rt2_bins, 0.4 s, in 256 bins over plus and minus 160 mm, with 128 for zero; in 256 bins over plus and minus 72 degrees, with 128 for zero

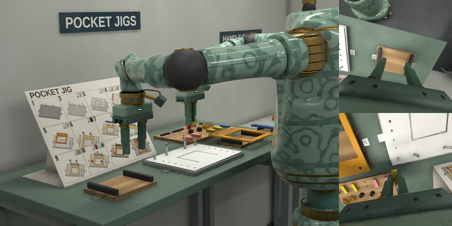R 471 -229 102, 0 0 -100, 36 93 -1, 13. L 487 263 127, 0 0 -100, 35 94 0, 50. Base. Camera -40 1518 479, 31 -93 -19, -95 -32 -2

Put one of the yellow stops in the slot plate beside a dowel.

0 131 201 128 128 128 128 232 128 128 128 128 128 128 139 128 128 128
